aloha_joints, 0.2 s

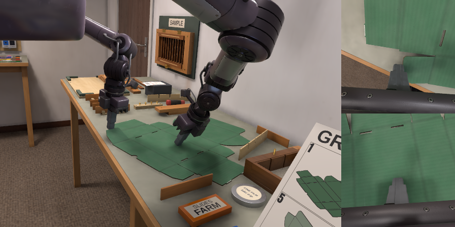R joints 60 27 -93 69 -46 6 40, 498 -34 18, 0 50 -87, 100 -6 -4, 0. L joints 63 38 -98 100 -77 -29 154, 368 177 38, -1 15 -99, 1 -99 -15, 0. Torso joints 831. Base. Camera -148 -599 394, 69 65 -31, 70 -71 7
[1.097, 0.656, -1.715, 1.743, -1.347, -0.502, 2.680, 0.00, 1.042, 0.478, -1.625, 1.208, -0.799, 0.099, 0.701, 0.00, 0.831, 0.000, 0.000, 0.000]

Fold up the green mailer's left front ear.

[1.185, 0.627, -1.757, 1.785, -1.355, -0.438, 2.757, 0.00, 1.026, 0.455, -1.634, 1.172, -0.783, 0.104, 0.693, 0.00, 0.830, 0.000, 0.000, 0.000]
